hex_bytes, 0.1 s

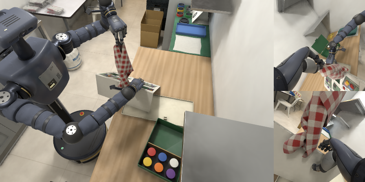R -6 825 626, 12 95 30, 36 -32 87, 62, tips 15 8 124, 21 85 125, 4 85 125, -12 86 122, -28 88 109. L -98 533 716, 14 97 -22, -51 26 82, 0, tips 12 -39 125, 26 -46 124, 7 -52 126, -10 -43 56, -22 -42 51. Base. Camera 1002, 0 81 59, 100 0 0

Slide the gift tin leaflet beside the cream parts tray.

80080080080080080060B7FF8208008007E98007FE7E28008007E88008007E0800800800800800800800FEC800800800800800800800800800800800800800800800800800800
